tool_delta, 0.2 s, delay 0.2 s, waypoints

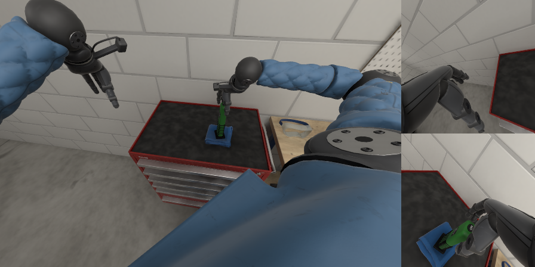R 102 355 483, 0 100 0, -15 0 99, 71, tips 17 3 124, 28 90 125, 6 91 125, -16 91 121. L -295 241 388, 0 100 0, 59 0 -81, 96, tips 17 13 122, 29 -106 123, 6 -107 125, -18 -107 121. Camera 559, 0 74 67, 100 0 0

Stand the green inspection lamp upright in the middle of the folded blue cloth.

R473503446500500500502t500499500i501501500m500501500r499501500 L500500500500500500500
